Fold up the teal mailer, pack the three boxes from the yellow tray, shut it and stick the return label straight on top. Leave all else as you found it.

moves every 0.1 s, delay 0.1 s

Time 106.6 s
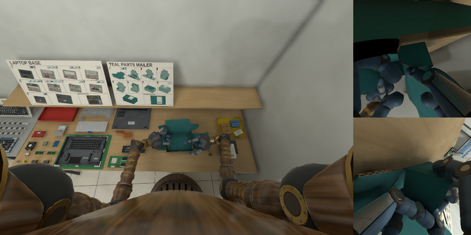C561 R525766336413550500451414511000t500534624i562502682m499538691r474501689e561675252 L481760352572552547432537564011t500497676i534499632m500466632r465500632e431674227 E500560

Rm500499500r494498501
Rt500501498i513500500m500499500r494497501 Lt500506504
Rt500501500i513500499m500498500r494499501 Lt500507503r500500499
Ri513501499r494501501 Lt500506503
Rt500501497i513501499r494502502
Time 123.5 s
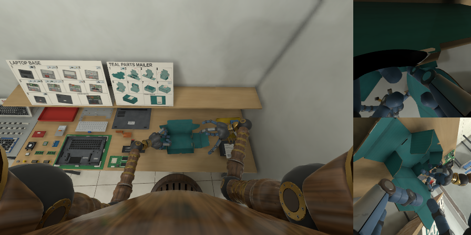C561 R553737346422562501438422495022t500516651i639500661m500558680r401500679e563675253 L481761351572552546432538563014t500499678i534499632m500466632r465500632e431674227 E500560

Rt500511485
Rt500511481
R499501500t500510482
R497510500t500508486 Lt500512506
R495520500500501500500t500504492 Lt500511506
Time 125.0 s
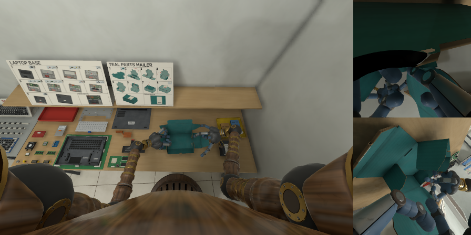C561 R541756346418557502443418495001t500534620i639500661m500555679r401500679e563675256 L481761351572552546432538563013t500499678i534499632m500466632r465500632e431674227 E500560

R484513500501500503500
R483516501502499505500
R482518501502499505500
R481518502502499504500
R482516500502499502500
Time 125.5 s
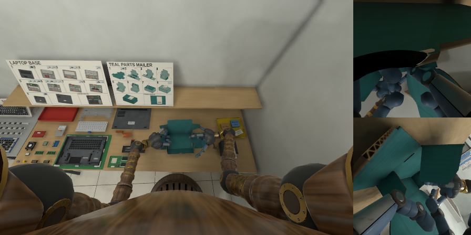C561 R531765347413550502450414492001t500534620i639500661m500555679r401500679e563674262 L481761351572552546432538563013t500499678i534499632m500466632r465500632e431674227 E500560

R483513498503500500500
R487509494
R492505490
R497501493
R499500497501500500500
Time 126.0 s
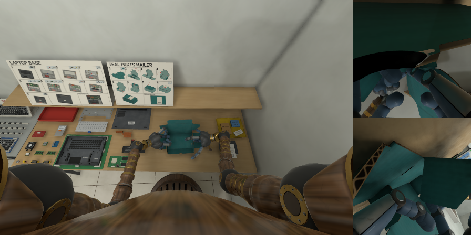C561 R526769344413550503450414489001t500534620i639500661m500555679r401500679e562674260 L481761351572552546432538563013t500499678i534499632m500466632r465500632e431674227 E500560

hold
hold
hold
Ri492500506
Ri490500507
Ri488500508
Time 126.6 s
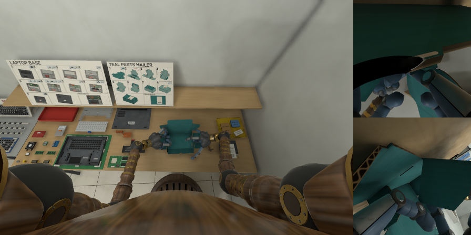C561 R526769344413550504450414489001t500534620i632500666m500555679r401500679e562674260 L481761350572552546432538563013t500499678i534499632m500466632r465500632e431674227 E500560

Ri488500507
Ri488500507
Ri488500506
Ri488500506 Lt500510505
Ri487500505
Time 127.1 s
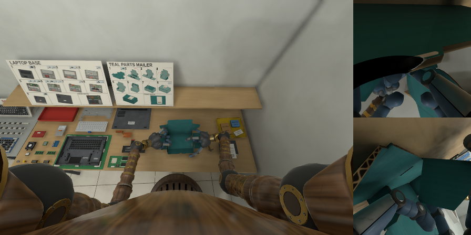C561 R526769344413550503450414489001t500534620i615500675m500555679r401500679e562674260 L481761350572552546432538563014t500499678i534499632m500466632r465500632e431674227 E500560

Ri487500505
Ri487500505
Ri487499504
Ri487499504 Lt500510504
Ri487500503
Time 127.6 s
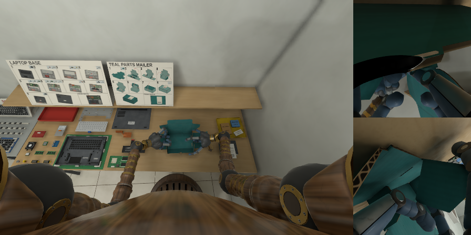C561 R526769344413550503450414489001t500534620i599499681m500555679r401500679e562674260 L481761350572552546432538563014t500499678i534499632m500466632r465500632e431674227 E500560

Ri487501503
R500499500499500500500t500499498i487502502 Lt500509505
R500497500496500500500t500498499i487503502 Lt500508504
R499494500494501499500t500499499i487503502
R499492500492501499500t500501502i487502501 Lt500508504
